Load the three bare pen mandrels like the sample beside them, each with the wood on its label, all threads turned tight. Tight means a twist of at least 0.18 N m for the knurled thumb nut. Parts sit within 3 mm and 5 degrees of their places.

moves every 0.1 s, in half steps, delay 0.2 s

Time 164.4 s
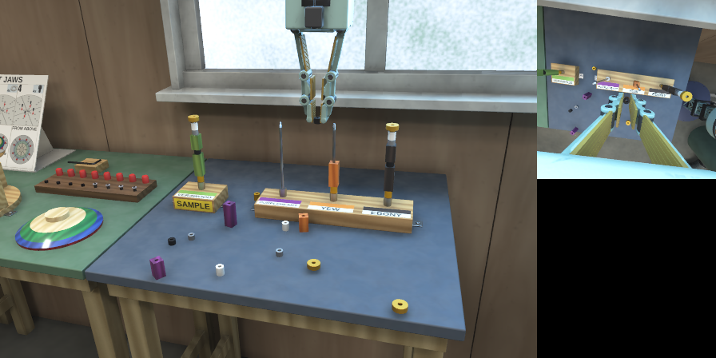C524 R524566486498600500595502470015e600405438

R523508512
R509508505
hold
hold
R500508500
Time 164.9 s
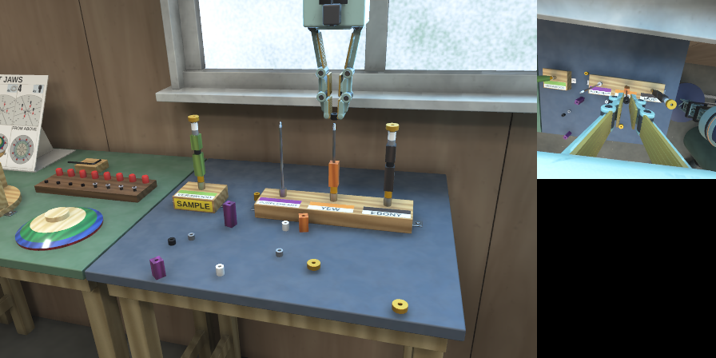C524 R532567489499600500596501470015e605403440

R502518499
R500522500
R500520500
R500532500
R500550500
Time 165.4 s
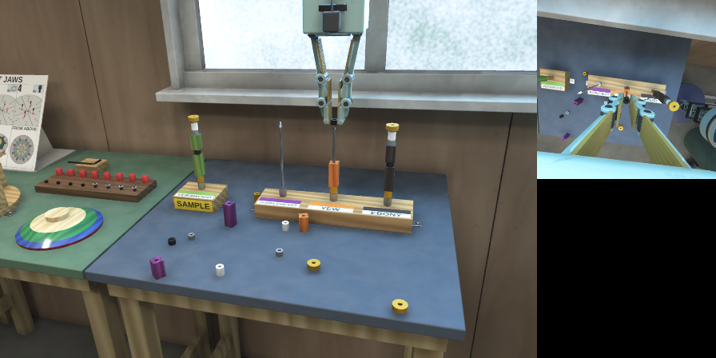C524 R532570489500600500596500470015e603404441

R500564500
R500566500
R500558500
R502544499
R500528500
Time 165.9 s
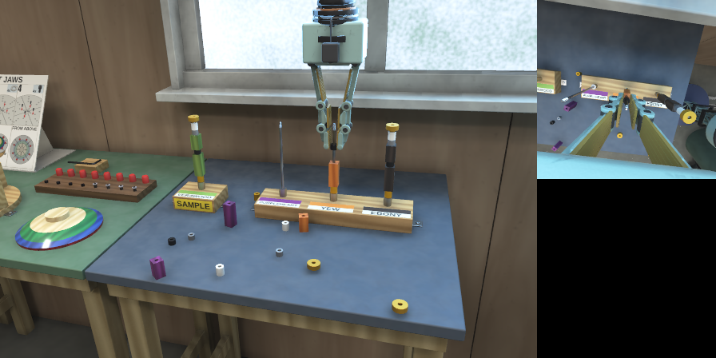C524 R532586489500600500596500470015e596410446

R500518500500500500515
R500510500
hold
hold
hold
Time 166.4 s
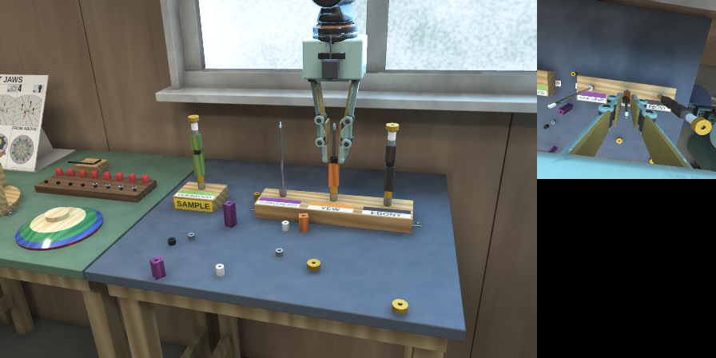C524 R532592489500600500596500471028e592414448

hold
R495498481
R487498459
R473502436
R461514428500496500504
R450536443500484500500
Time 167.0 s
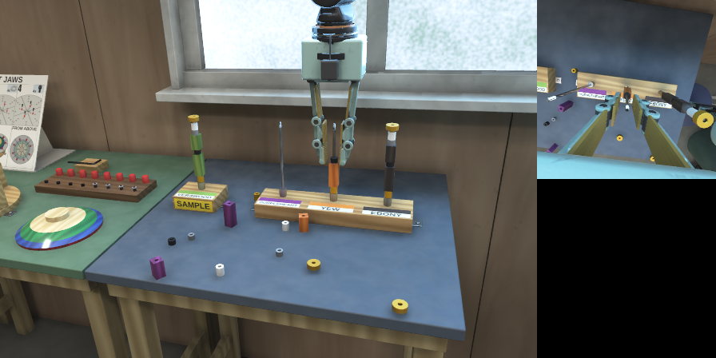C524 R530591485500600500596500470030e591413446

R445556468500474500500
R449560488497470500500
R459550495497470503500
R473534502498478504500
R484522503500488503500
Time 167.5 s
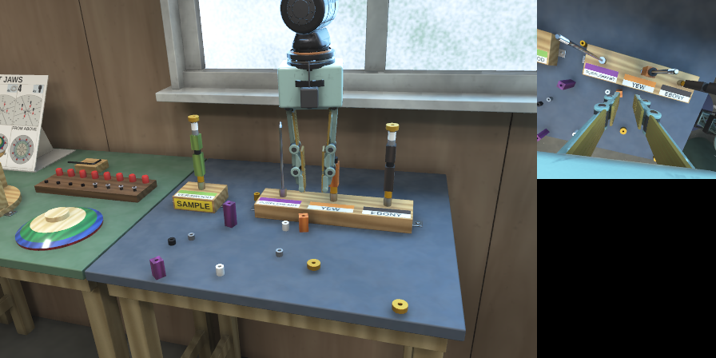C524 R518602472502600501599498487034e578421441

R491510502500494503500
hold
hold
hold
R498518501
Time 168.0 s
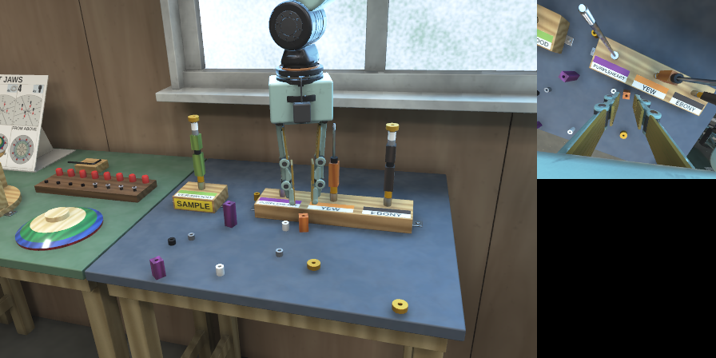C524 R513607472501600500600499499034e573426442

R498534501
R498546501
R502542499
R500532500
R500522500500498500480
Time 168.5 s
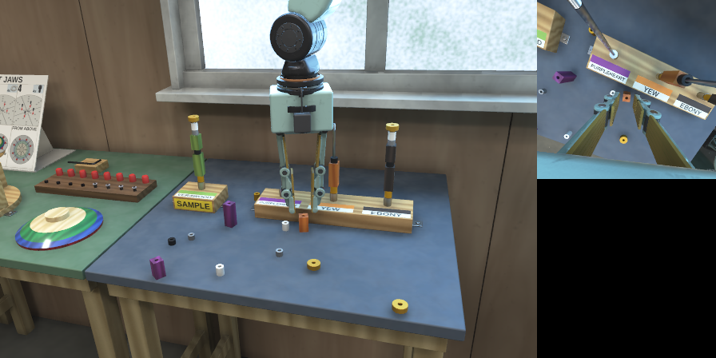C524 R513614472500600500600500498034e570430444

R500510500
R500504500501500502500
hold
hold
hold
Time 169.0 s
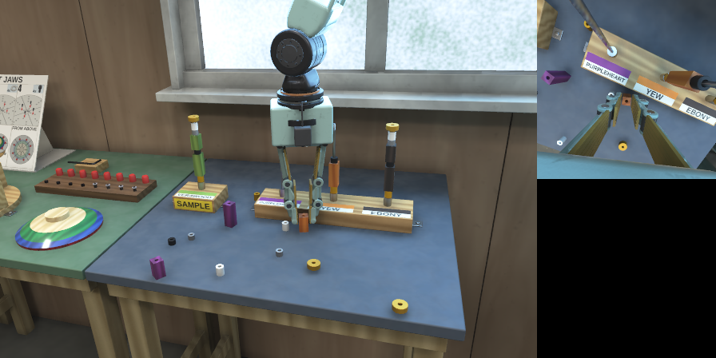C524 R513619472500600500600500499019e567433445

R500500500500500500492
hold
hold
R500480500
R501458502
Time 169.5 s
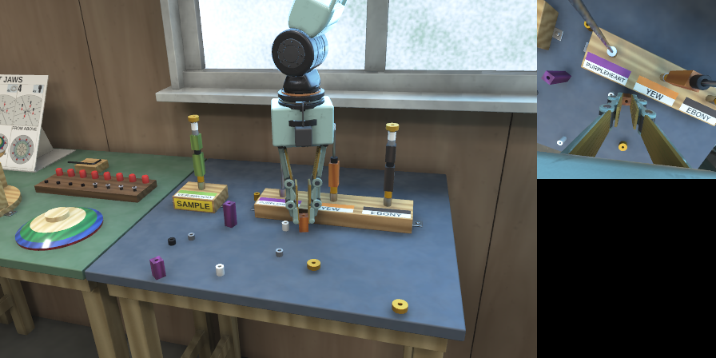C524 R513619472500600500600500499019e568433445

R504430502
R507416505
R512402508499502498500
R514402514499504498500
R520404518497512497500
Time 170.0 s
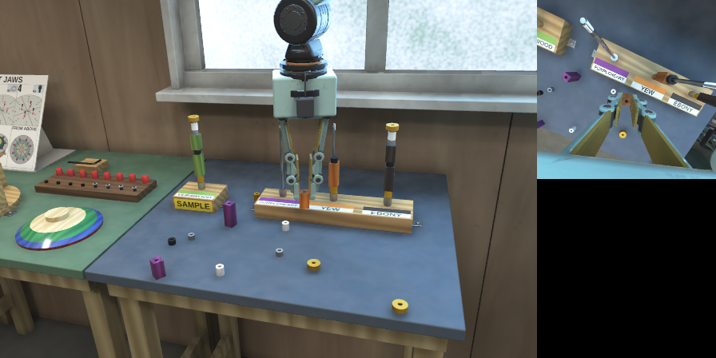C524 R514602473499600501600501499019e576424442

R523406522497518497500
R529408528499522496500
R533408530500522497500
R534412529500520497500
R534420529500518497500
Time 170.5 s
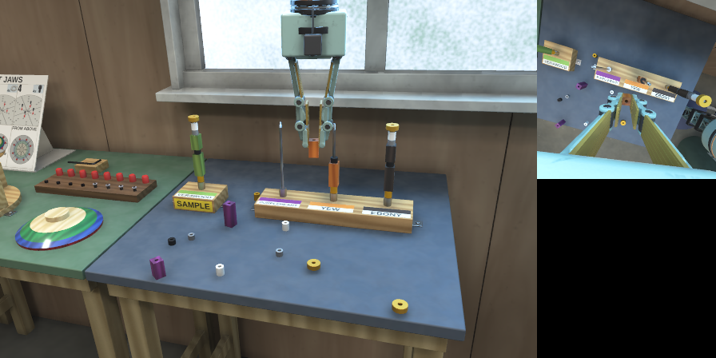C524 R521576479499600500599501484019e593409438

R534448532497514497500
R535478533499510496500
R529500528
R518508516
R508506509502500499500
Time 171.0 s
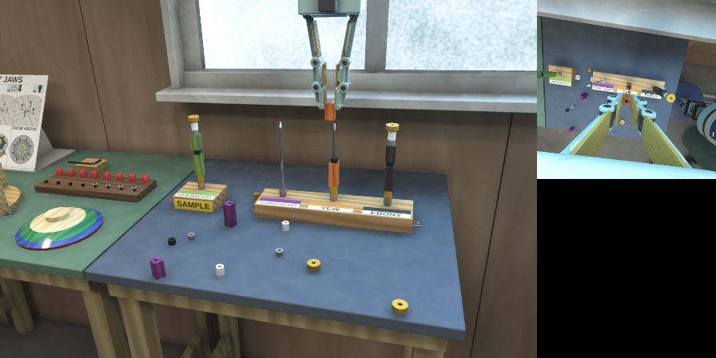C524 R530561487499600499596500471019e606401437

hold
hold
hold
R500510500
R502520499
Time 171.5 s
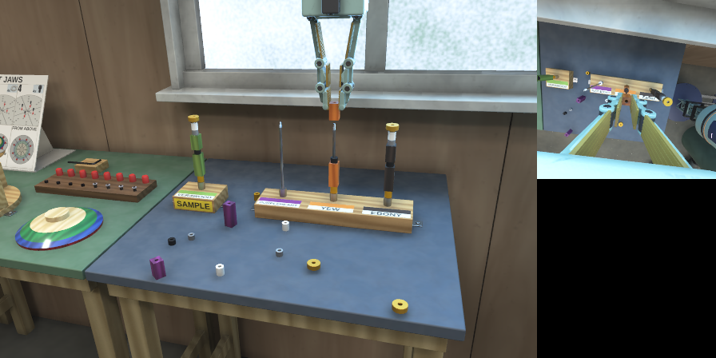C524 R532562489500600500596500471019e607402438

R500526500
R500528500
R500546500
R500562500
R502566499
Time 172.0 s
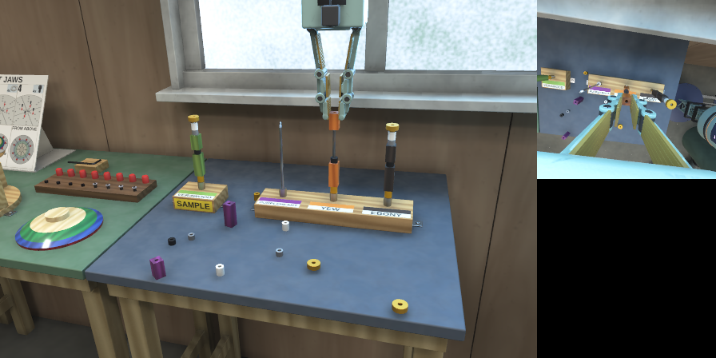C524 R532568489500600500596500471019e604404440

R500556500
R500538500
R501524502500500503514
R500510500
hold
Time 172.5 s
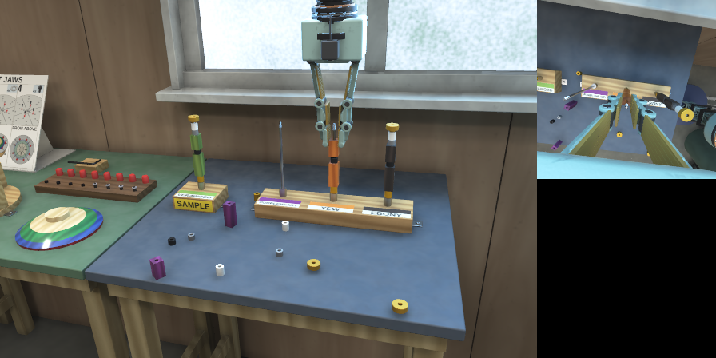C524 R532583489501600500596499471019e596410445

R500500500
hold
hold
hold
R493498479
R486498457
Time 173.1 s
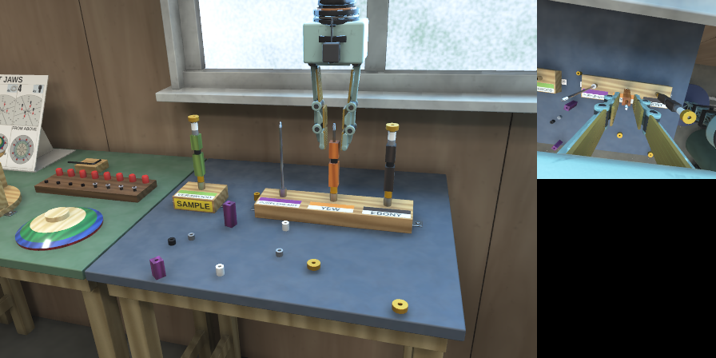C524 R532584489500600500596500471033e596410445

R475500432
R465506420500500500495
R452522417
R445538427499500498500
R438552437
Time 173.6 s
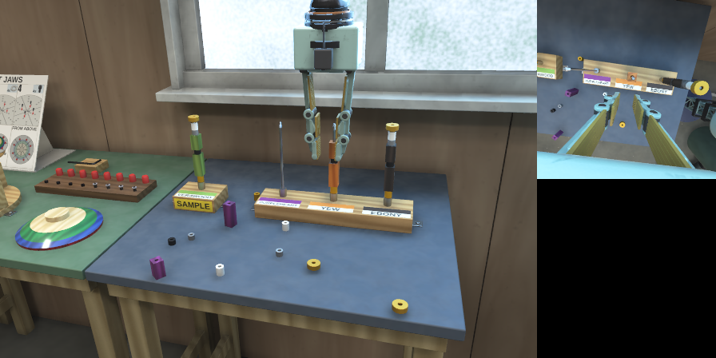C524 R525585473500600501596501471033e593409438

R436558441
R437560443
R438556447
R447546455
R458538465
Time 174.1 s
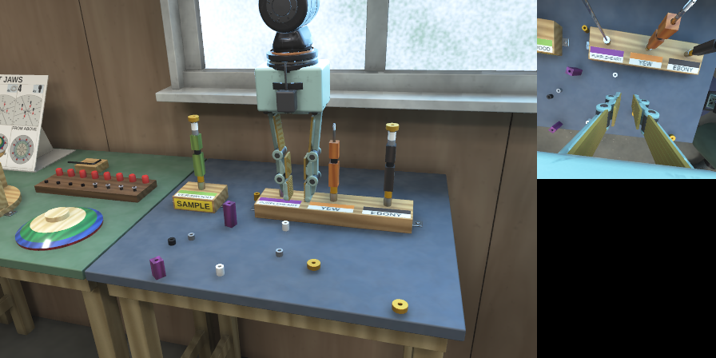C524 R508599456502600501596498471028e575420430

R471526477
R481516487
R492508494
hold
hold
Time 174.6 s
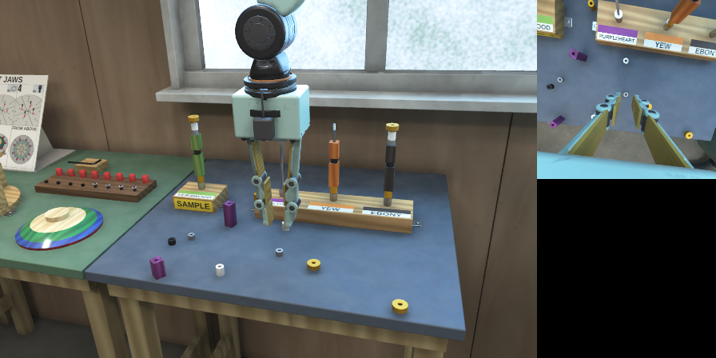C524 R500607449501600500596499471028e565428427

hold
R500514500
R500532500
R500548500
R500554500
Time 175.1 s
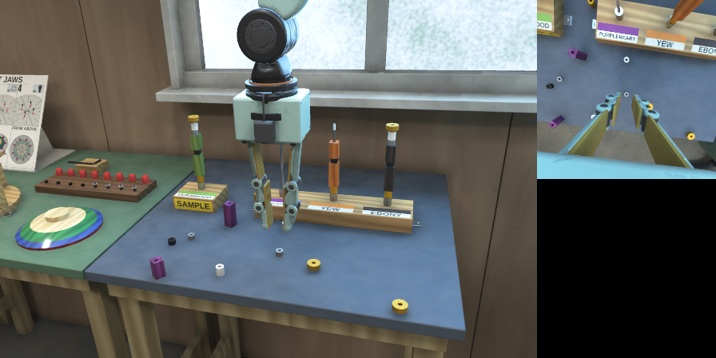C524 R499609449500600500596500471028e565428427

R500550500
R500538500
R500526500
R500518500500500503481
R500508500
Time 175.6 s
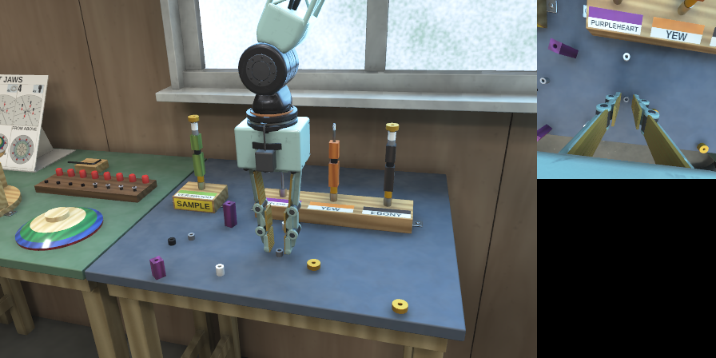C524 R499622449501600500596499471028e558437429

R500502500
R500502500
hold
hold
hold
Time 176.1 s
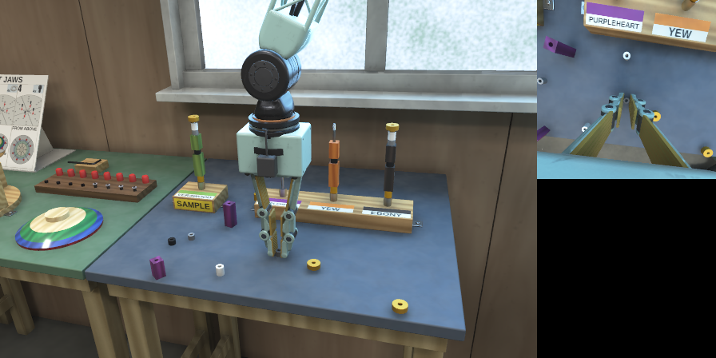C524 R499624449500600500596500471013e557438430

R500500500502500499494
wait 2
R501480502500500500504
R505458506
R517436520
R529426535
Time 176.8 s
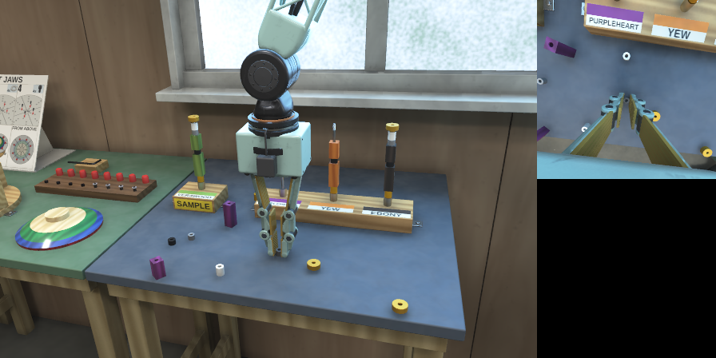C524 R499623449500600500596500471013e558437429

R538420546
R540422552
R542424554
R543422552
R542420551
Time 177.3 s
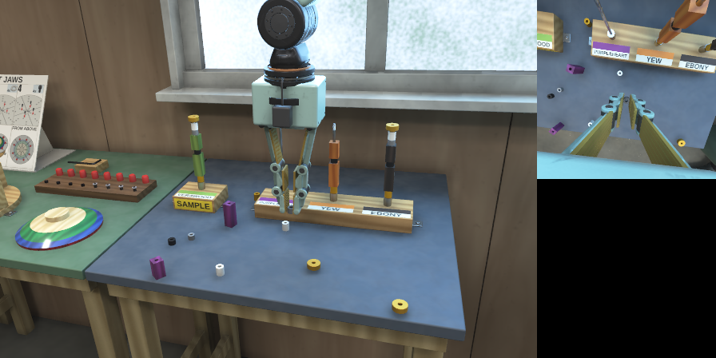C524 R507602459498600500596502471013e573422432

R540422552
R542422554
R542422554
R542424551
R539430551
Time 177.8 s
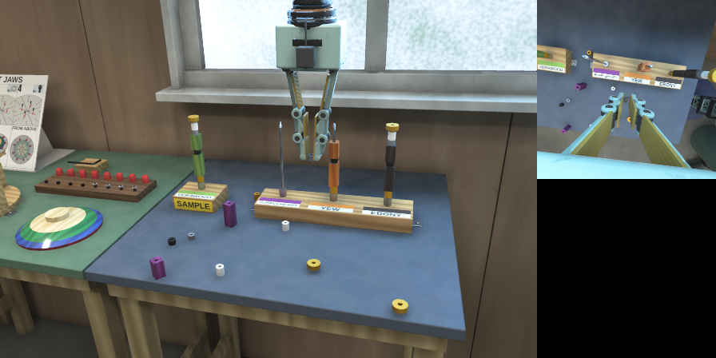C524 R519580473499600500596501471013e591409435

R538456549
R534484544
R525504534
R515508521
R508506509
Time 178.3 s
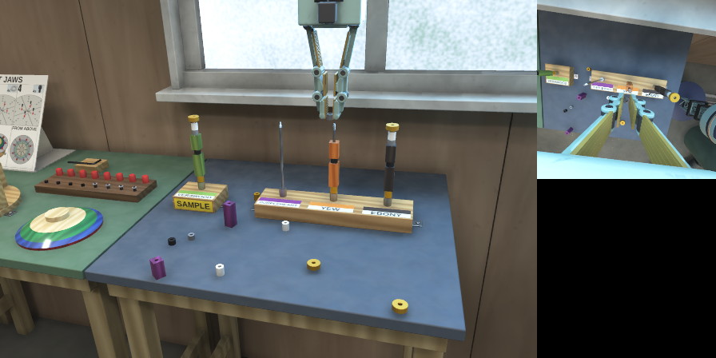C524 R530566486499600500596501471013e604403438

R501502502
hold
hold
R500510500
R500520500
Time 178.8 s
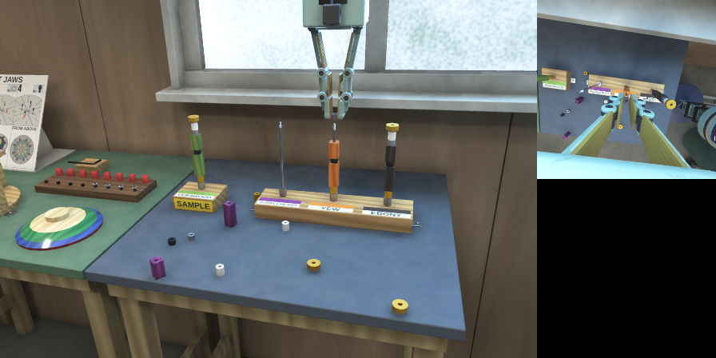C524 R532567489500600500596500471013e604403440

R498526501
R500526500
R500534500
R500542500
R500536500
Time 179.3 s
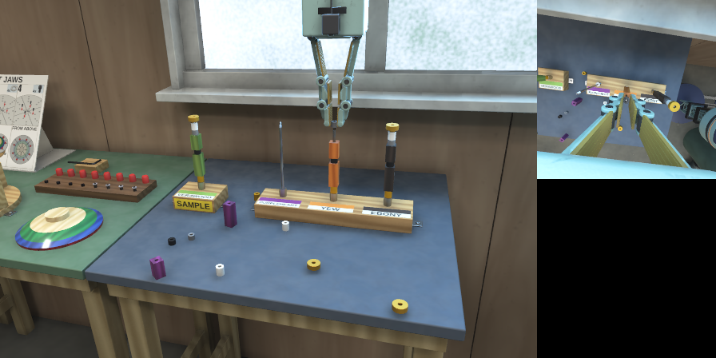C524 R532572489500600500596500471013e602405441

R502524499500500500515
hold
R500504500
hold
hold
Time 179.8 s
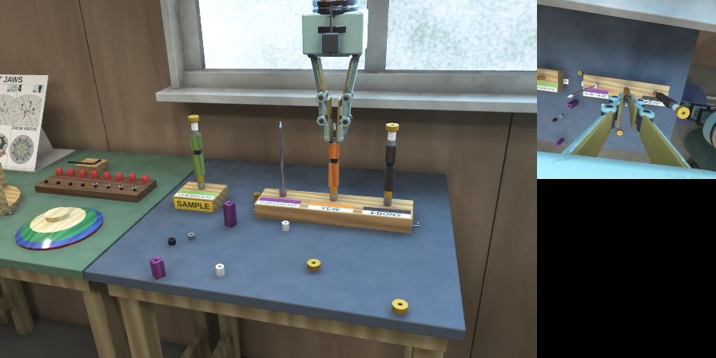C524 R532579489500600500596500471014e598408444

hold
hold
hold
R493498479
R484498456
R471504433
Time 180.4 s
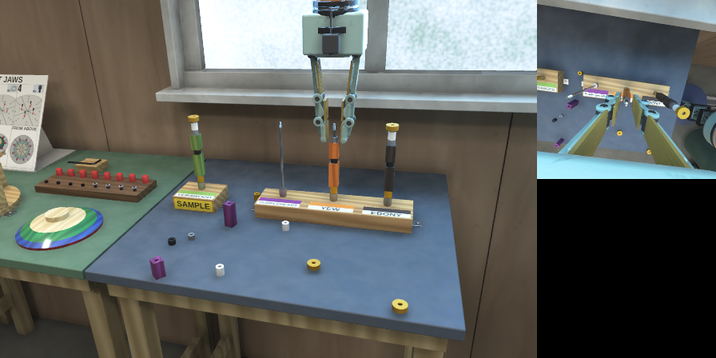C524 R532580489500600500596500471029e598408444

R456518428
R443546446
R433570475498500501500
R432584496
R436582501
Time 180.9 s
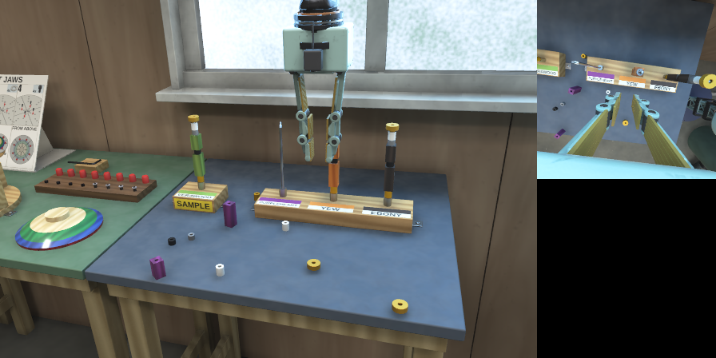C524 R520586473501600501596499471029e590411436

R444570505
R455556506
R470538504
R481524502
R490510503
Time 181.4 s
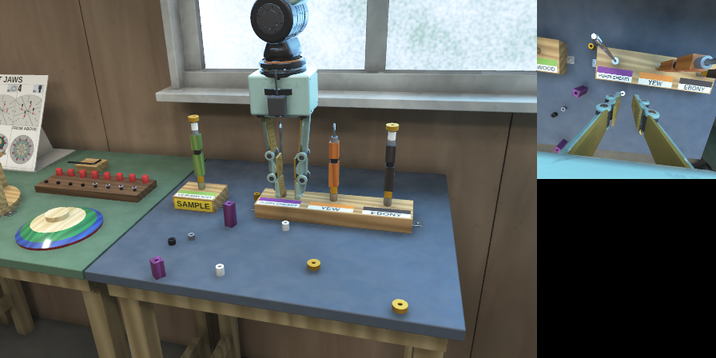C524 R505605473502600500596498471029e571428441

hold
R500500500
hold
R500502500
R500514500
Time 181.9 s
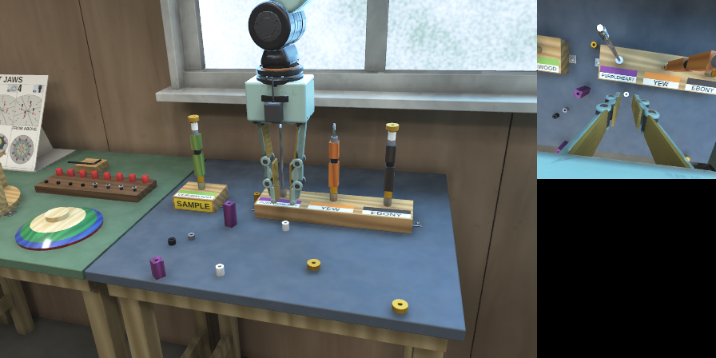C524 R504607473500600500596500471029e569430442

R500530500
R498546501
R500552500
R500548500
R500540500
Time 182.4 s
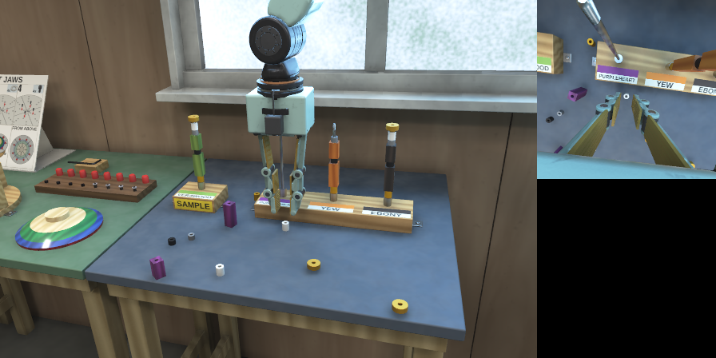C524 R503615474500600500596500471029e566434443

R498526501
R500516500501500502481
R502508499
R500504500
R500502500
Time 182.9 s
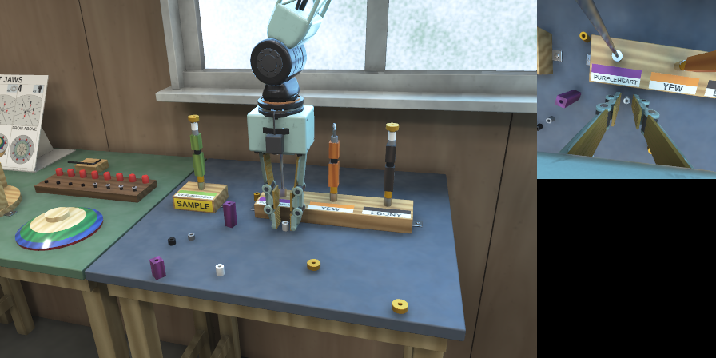C524 R503623474500600500596500471029e562440445

hold
hold
R500500500500500500494
R500500500499500498504
hold
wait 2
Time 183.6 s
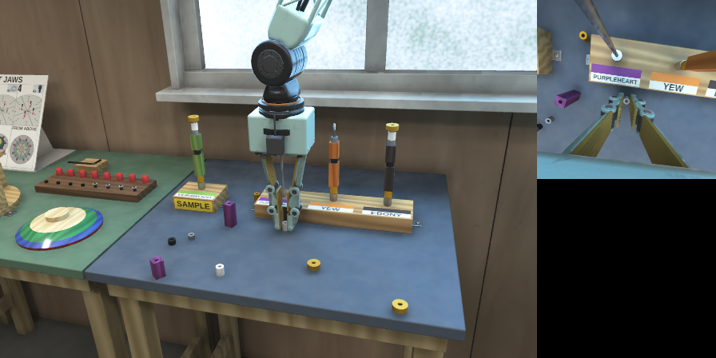C524 R503623473500600500596500471014e562440446

R500480500
R501456502
R507426502
R509410505500500500500
R520400509
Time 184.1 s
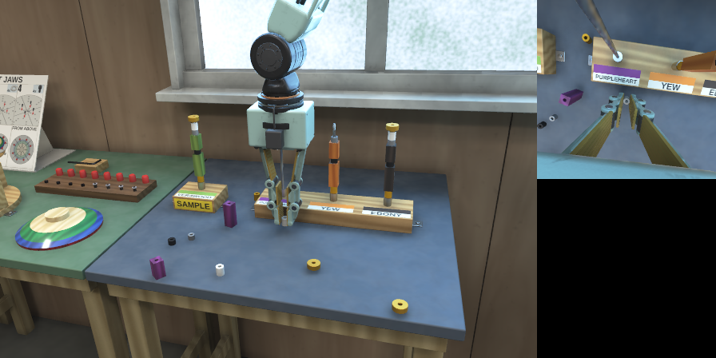C524 R503619474500600500596500471014e564437445

R527402514
R537404519
R543406524
R549410527
R553412529
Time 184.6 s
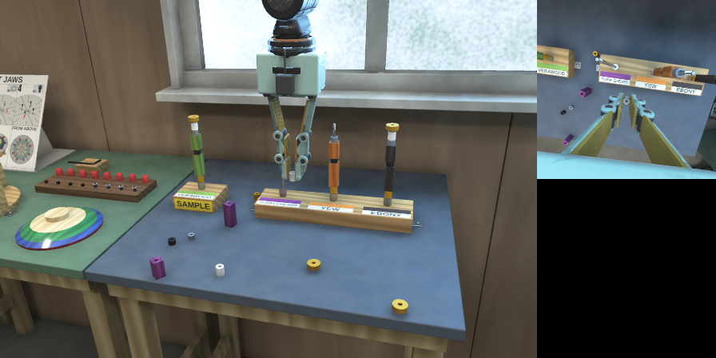C524 R510592477498600501596502471014e580419440

R553416529
R553422529
R550448529
R549476527
R536500522
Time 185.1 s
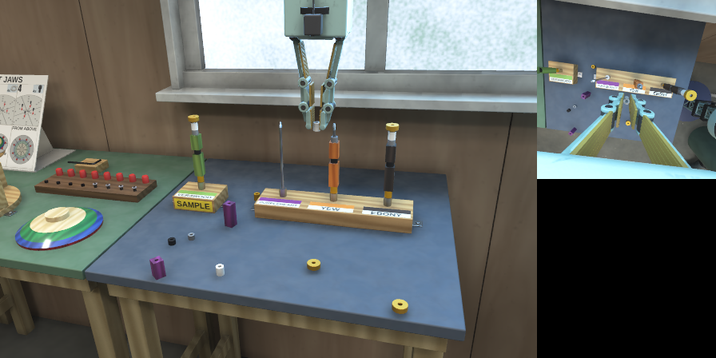C524 R523568484498600500596502471014e600405438

R524508514
R511508507
hold
hold
R500508500
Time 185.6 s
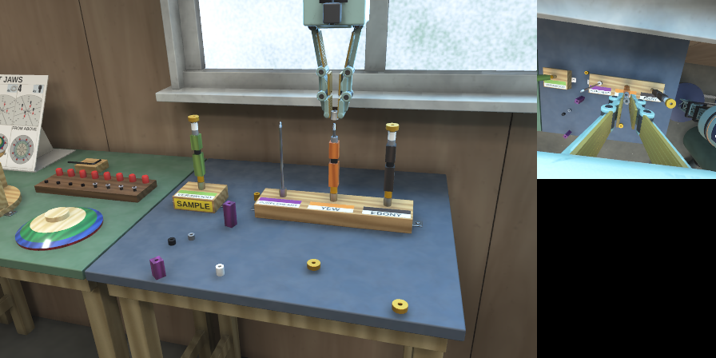C524 R532566489499600500596501471014e605403440

R500518500
R500520500
R500518500
R500524500
R500532500
